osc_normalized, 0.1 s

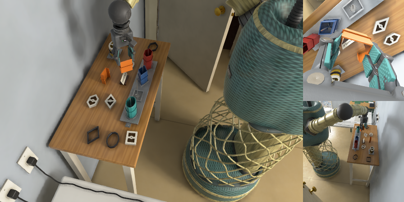R 664 -79 1059, 1 0 -100, 90 44 0, 55. Base. Camera 539 725 1811, 0 -60 -80, -100 -1 1

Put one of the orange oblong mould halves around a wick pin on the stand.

[-0.063, 0.073, 0.000, 0.000, -0.001, 0.255, 0.14, 0.000, 0.000, 0.000]
